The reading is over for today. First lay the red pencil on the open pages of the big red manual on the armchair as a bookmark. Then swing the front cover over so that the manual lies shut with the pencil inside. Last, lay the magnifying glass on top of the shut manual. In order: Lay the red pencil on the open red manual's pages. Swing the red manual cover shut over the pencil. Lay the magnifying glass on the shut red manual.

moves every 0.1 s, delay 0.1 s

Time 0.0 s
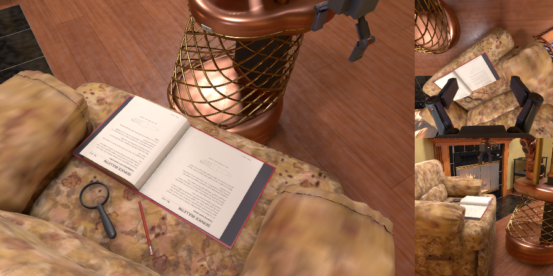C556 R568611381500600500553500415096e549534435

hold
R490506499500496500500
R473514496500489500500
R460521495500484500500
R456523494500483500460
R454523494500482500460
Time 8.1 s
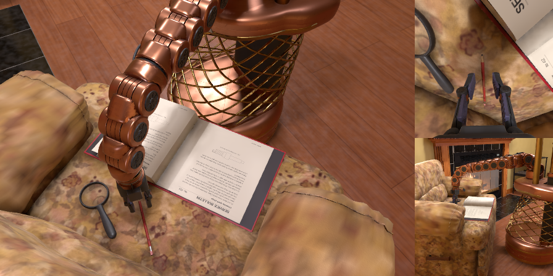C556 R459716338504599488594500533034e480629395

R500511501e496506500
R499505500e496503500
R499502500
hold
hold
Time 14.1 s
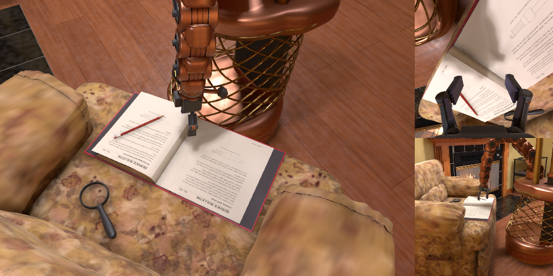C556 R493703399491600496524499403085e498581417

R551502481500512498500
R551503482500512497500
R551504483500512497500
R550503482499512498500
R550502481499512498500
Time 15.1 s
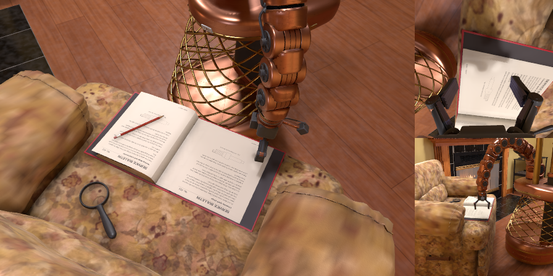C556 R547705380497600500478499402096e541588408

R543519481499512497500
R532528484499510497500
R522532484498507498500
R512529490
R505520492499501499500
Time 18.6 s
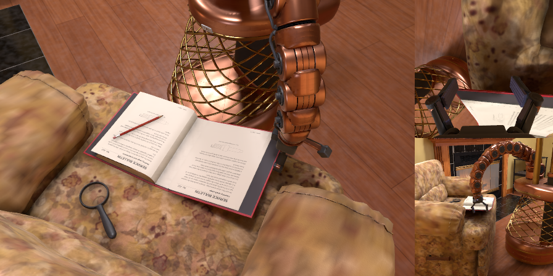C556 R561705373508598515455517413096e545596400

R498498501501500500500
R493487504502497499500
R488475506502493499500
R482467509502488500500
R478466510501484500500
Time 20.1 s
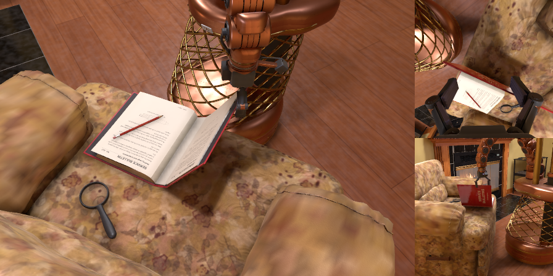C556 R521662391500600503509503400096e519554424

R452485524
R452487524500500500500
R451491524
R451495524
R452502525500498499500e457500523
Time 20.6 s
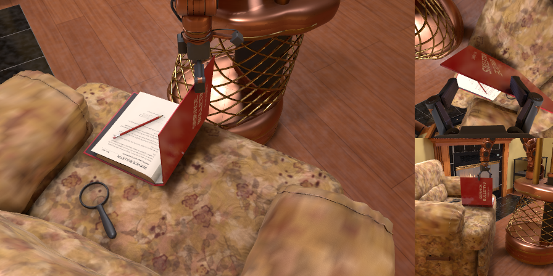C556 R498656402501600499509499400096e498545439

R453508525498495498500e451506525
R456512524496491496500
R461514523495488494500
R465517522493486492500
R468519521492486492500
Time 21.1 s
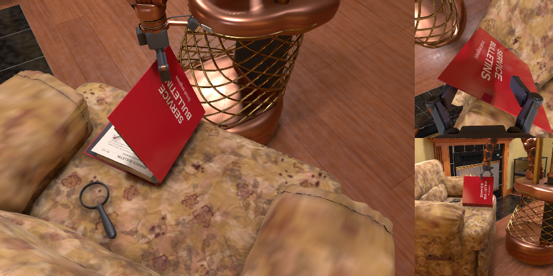C556 R472661415510599493524491403096e471549454

R469522521491486493500
R470525520490486493500
R472528519490486493500
R474532518490487494500
R476537518490488495500
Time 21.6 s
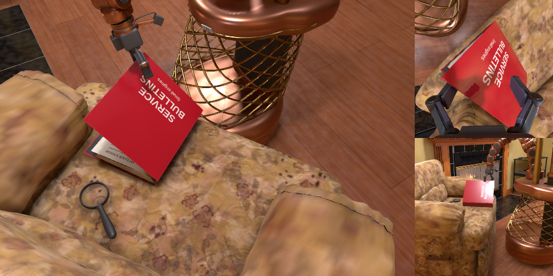C556 R456675425528594480545469416096e443568476

R477540518490488495500
R481540515490489496500e478537510
R485538512492492497500e482529498
R489534508495495499500e488523496
R493527504497498500500e492518494
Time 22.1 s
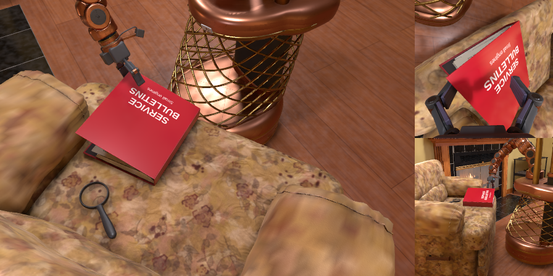C556 R446694433540587471556452432096e429592487

R494523502e493513489
R496518501501500501500e495509488
R497515501e496507489
R499512501
R499510500
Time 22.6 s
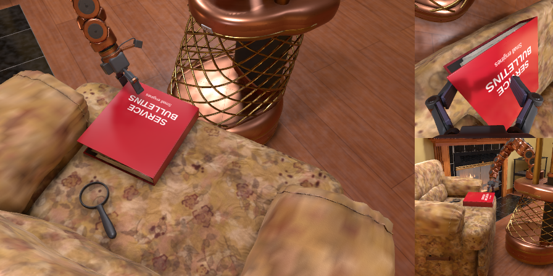C556 R443706435541586470557450435096e426600483

R499507499
R500506499e497501494
R500505499e496500493
R500504500e497501495
R500503500e498502496
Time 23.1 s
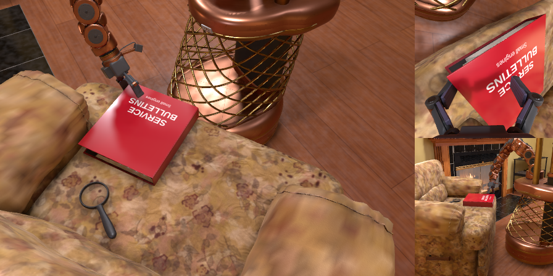C556 R443710435541586470557450435096e425602481

hold
R500501500
hold
hold
R490486505
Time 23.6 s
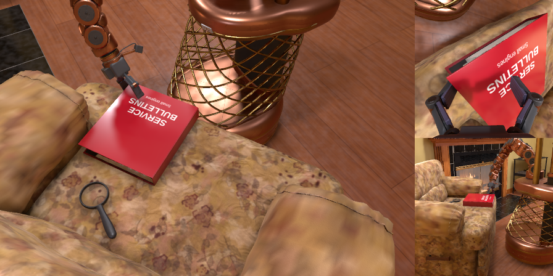C556 R443711435541586470557451434096e425603480

R482471509
R483459508500499502500
R490453501500497503500
R493454487501495505500
R492463472501494507500
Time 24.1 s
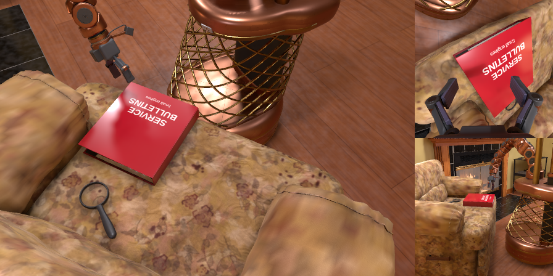C556 R437695437538588471560452436096e424589485

R491479458501494508500
R491494450500494508500
R492502446500494508500
R492503447500495509500
R493502446500495509500
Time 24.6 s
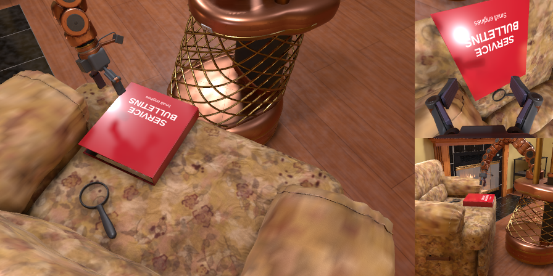C556 R432686413528593477574464443096e432580463

R492502446500494509500
R492504447500494509500
R491503446500495510500
R492503446500495510500
R493503446500494510500
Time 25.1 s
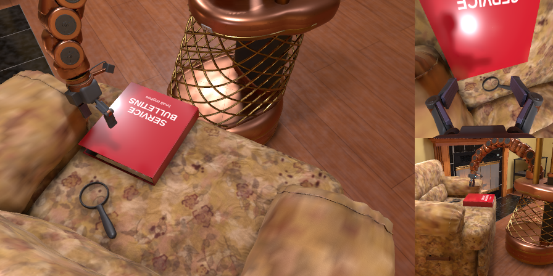C556 R429687388518596480583475450096e443584435

R492503447500494510500
R492503446499494510500
R493508450499495510500
R492513453499495510500
R494526462499495509500e510540475
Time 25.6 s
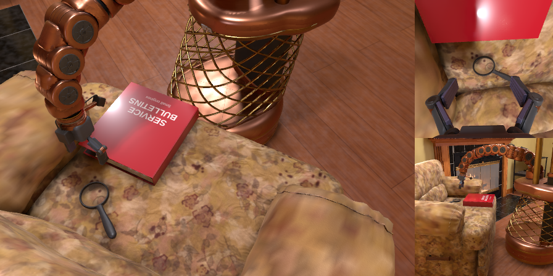C556 R425690358503598483591490460096e454597413

R495539472499495509500e506543481
R496544483499496507500e505543488
R497540491
R498526496
hold
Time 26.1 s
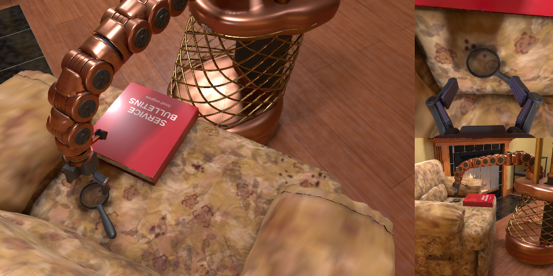C556 R424709347495598483594499467096e457621403

R500501500499500501500
hold
hold
R500512500
R500523499
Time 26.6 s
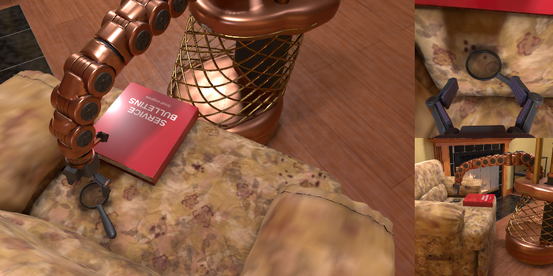C556 R424711347494598482594500467096e458623403

R500525500
R500517499
R501513500
R501509500
hold
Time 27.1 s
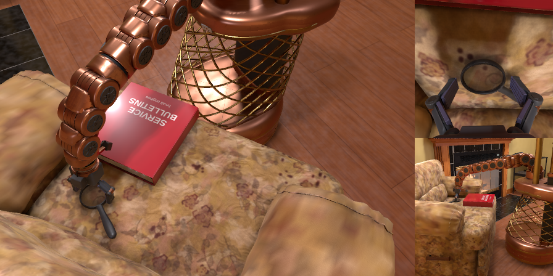C556 R424721347494598483594500467096e457634403

R500501500
R500500500500500500476
hold
hold
hold
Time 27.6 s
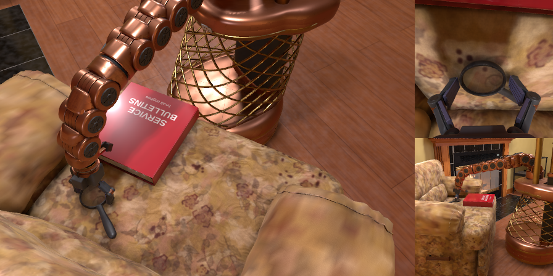C556 R424722347494598483594500467093e458635403

hold
hold
hold
hold
hold
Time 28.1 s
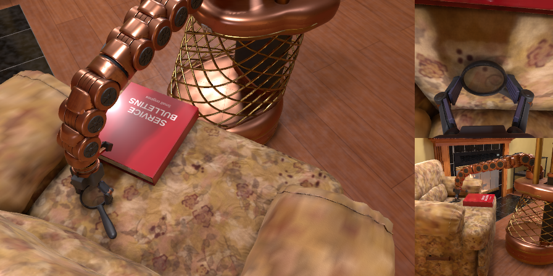C556 R424722347494598482594500467083e458635403

hold
R500480501
R500460502
R502448505
R504452510
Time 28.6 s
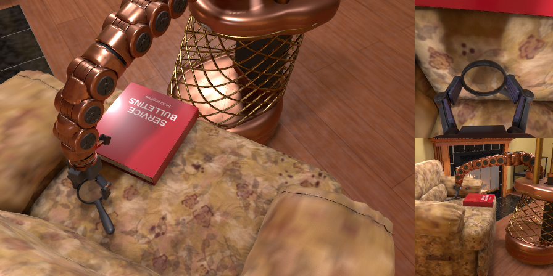C556 R424712348493598482594500467082e458625403

R507464520e511458509
R510481530e512468514
R514492537
R516495539
R517499539
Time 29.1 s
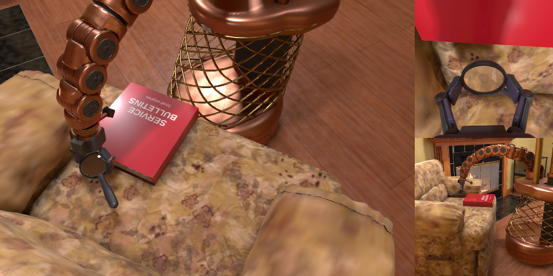C556 R429699361493598481594500466082e460602410

R517499542
R517499544
R519499545
R519500546
R518499547
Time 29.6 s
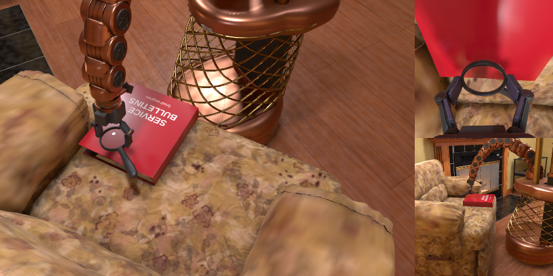C556 R438699383492598482594501467082e457588425

R519500550
R519500550
R517508544
R513517534
R508520520
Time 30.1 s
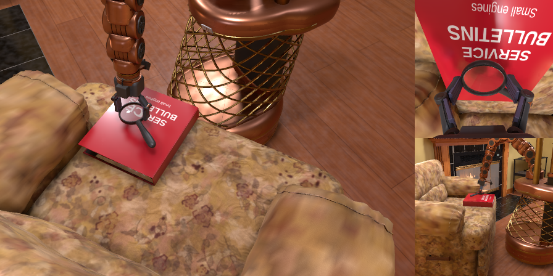C556 R448701408493598482594501467082e457581436

R503517509
R501513503
R501509501
R500505500
R500502500499500500514
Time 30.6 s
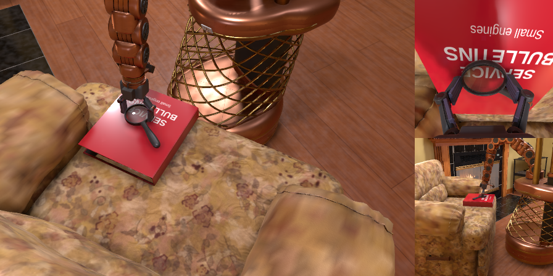C556 R449708411494598483594500467082e457587434

R500500501
hold
hold
R500500500
hold
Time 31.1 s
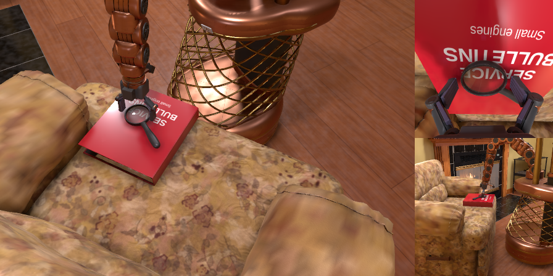C556 R449709412494598482594500467096e456588435

hold
hold
R500484501
R501468502
R502459504
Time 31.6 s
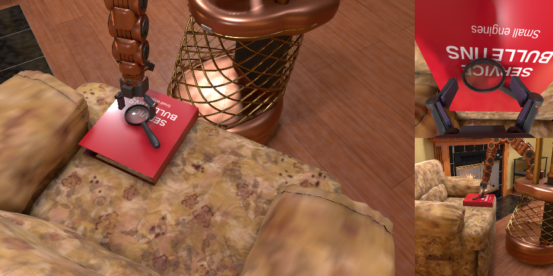C556 R449706412494598482594500467096e457586436

R504458507
R506458513
R508460516
R510464520
R510469520
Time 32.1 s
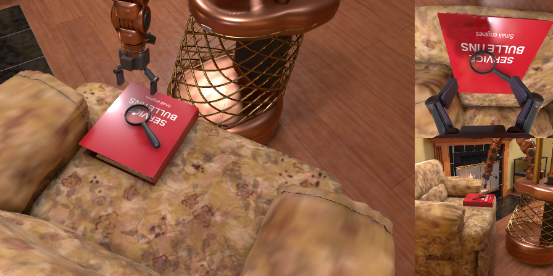C556 R452683418493598481594500467096e461566447

R506482513
R502494505
hold
hold
hold
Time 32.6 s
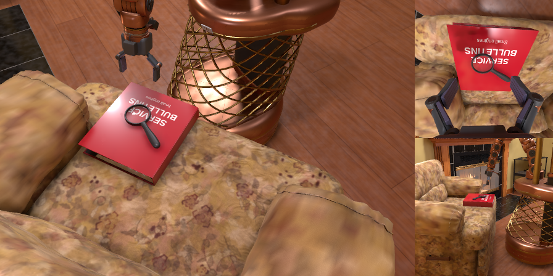C556 R454676423494598482594500467096e464558455

hold
hold
hold
hold
hold
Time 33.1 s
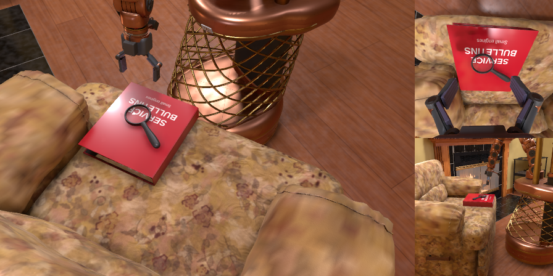C556 R454676423494598482594500467096e464558455

hold
hold
hold
hold
hold
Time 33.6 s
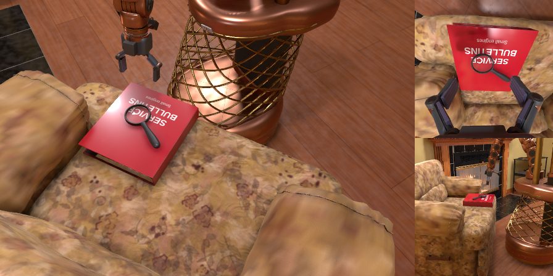C556 R454676423494598482594500467096e464558455

hold
hold
hold
hold
hold
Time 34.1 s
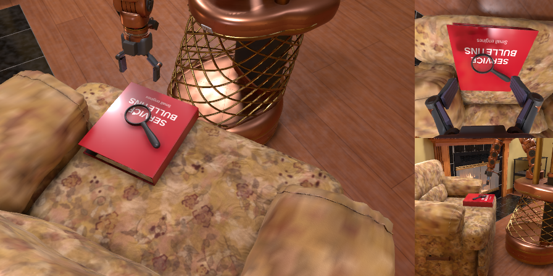C556 R454676423494598482594500467096e464558455

done
